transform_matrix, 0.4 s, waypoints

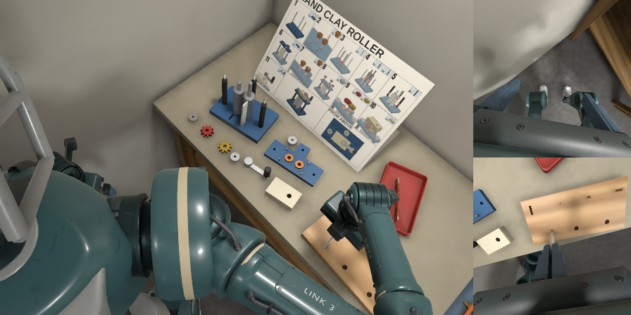R 111 -522 125, 0 0 -100, -82 -57 0, 3. L 295 62 21, 17 -3 -99, -21 -98 -1, 110. Base. Camera -110 -255 981, 44 -6 -89, -8 -100 3
right matrix: 0.566 -0.824 0.000 0.111 -0.824 -0.566 0.002 -0.522 -0.002 -0.001 -1.000 0.125; gripper: 0.003
left matrix: 0.963 -0.210 0.170 0.295 -0.208 -0.978 -0.031 0.062 0.172 -0.006 -0.985 0.021; gripper: 0.110
base: 0.000 0.000 0.000

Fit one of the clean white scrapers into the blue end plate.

right matrix: 0.581 -0.814 0.001 0.112 -0.814 -0.581 0.002 -0.520 -0.002 -0.002 -1.000 0.167
left matrix: 0.963 -0.210 0.170 0.295 -0.208 -0.978 -0.030 0.062 0.172 -0.006 -0.985 0.021
